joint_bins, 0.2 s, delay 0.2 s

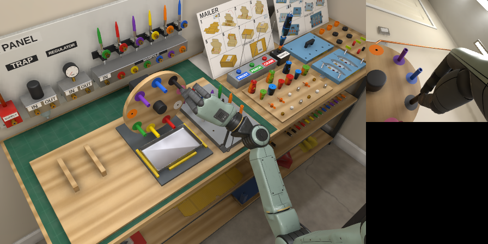R joints 94 13 107 97 -42 -125, 203 -635 1059, 26 -96 3, 68 21 70, 0, tips 20 46 149, 22 64 151, 8 52 89, -13 49 80. Torso joints 513. Base. Camera 517 27 1732, -28 -61 -74, -92 39 3

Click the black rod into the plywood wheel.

128 126 131 128 128 128 0 129 131 127 129 123 126 128 128 126 128 128 126 128 128 128 128
